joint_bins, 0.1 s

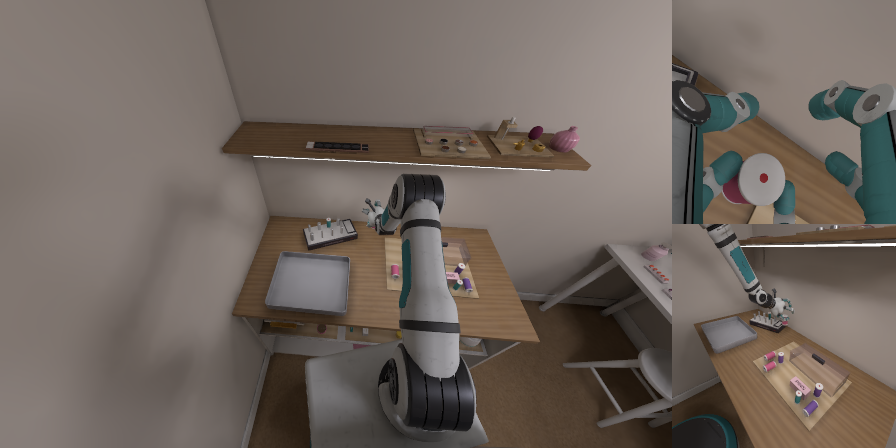R joints 15 61 92 -5 -30 110, 801 -184 1007, 83 -17 -54, -35 -90 -25, 68, tips 0 -42 146, 40 -13 146, 24 34 146, -24 34 147, -40 -13 147. Torso joints 876. Base. Camera 22 171 1822, 67 -13 -73, -19 -98 0

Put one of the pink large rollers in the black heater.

124 130 121 114 133 137 106 128 128 128 128 128 128 128 128 128 128 128 128 128 128 128 128 128 128 128
